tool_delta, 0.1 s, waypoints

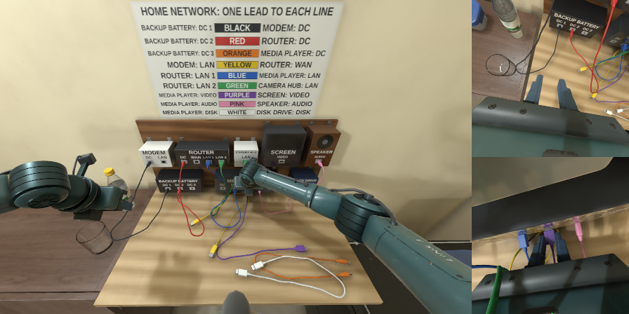R 50 530 518, 1 88 47, 100 0 -1, 19. L -318 369 300, 0 87 49, 100 0 1, 30. Base. Head 0 34. Camera 589, 0 56 83, 100 0 0

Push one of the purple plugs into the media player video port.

R509501506500502500481 L501500502500500500500 B500500500 E500498
